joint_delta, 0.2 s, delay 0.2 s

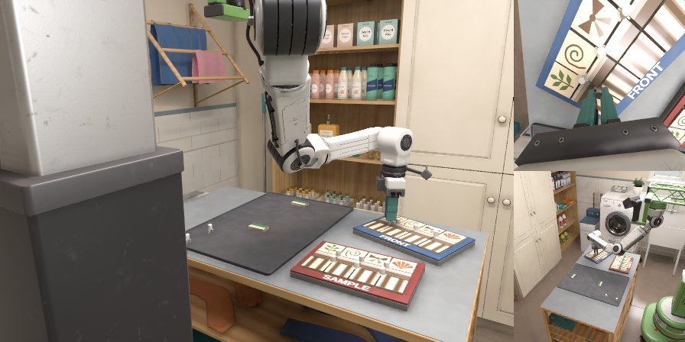R joints 144 -41 -114 75 -37 -94 -142, 834 -63 61, 0 0 -100, -90 -44 0, 12. Torso joints 601. Base. Camera -271 -338 472, 80 55 -24, 56 -83 -2

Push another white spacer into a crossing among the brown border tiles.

R502502501494502507502495 B500500500
